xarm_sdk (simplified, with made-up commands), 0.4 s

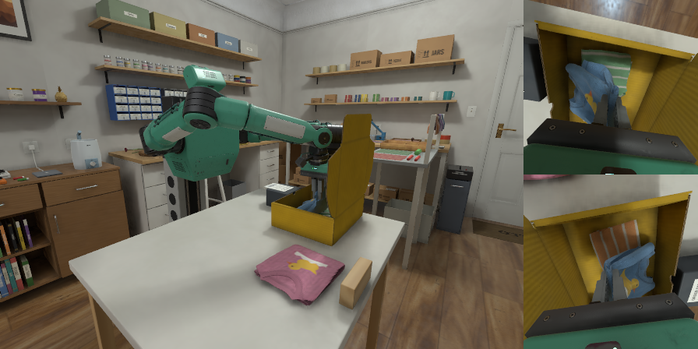R 674 4 115, 1 9 -100, -100 -2 -1, 8. L 669 101 113, 1 -10 -99, 100 1 1, 11. Base. Camera 1035 -760 401, -61 76 -25, 78 63 0
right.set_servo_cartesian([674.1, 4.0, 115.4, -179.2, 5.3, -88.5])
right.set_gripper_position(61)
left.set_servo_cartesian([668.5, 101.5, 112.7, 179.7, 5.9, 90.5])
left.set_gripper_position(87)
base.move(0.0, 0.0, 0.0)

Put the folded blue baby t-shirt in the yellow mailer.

right.set_servo_cartesian([706.0, 4.2, 78.5, -174.1, 5.4, -88.0])
right.set_gripper_position(35)
left.set_servo_cartesian([699.4, 102.1, 76.1, 174.9, 5.7, 90.1])
left.set_gripper_position(49)
